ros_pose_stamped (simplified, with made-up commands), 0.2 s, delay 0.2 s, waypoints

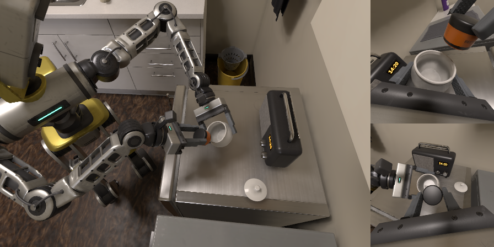R 432 314 190, 35 78 -51, 94 -29 19, 48. L 456 397 116, 88 -29 -38, -47 -68 -57, 88. Camera 653 125 748, -43 28 -86, 63 77 -6
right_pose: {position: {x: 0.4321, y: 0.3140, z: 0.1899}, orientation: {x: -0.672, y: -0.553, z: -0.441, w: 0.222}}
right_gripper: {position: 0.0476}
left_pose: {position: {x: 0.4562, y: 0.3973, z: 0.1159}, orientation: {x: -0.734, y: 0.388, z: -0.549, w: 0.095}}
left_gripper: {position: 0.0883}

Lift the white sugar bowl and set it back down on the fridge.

right_pose: {position: {x: 0.4171, y: 0.3345, z: 0.1968}, orientation: {x: -0.629, y: -0.555, z: -0.487, w: 0.245}}
right_gripper: {position: 0.0377}
left_pose: {position: {x: 0.4523, y: 0.3897, z: 0.1266}, orientation: {x: -0.704, y: 0.432, z: -0.546, w: 0.138}}
left_gripper: {position: 0.0788}
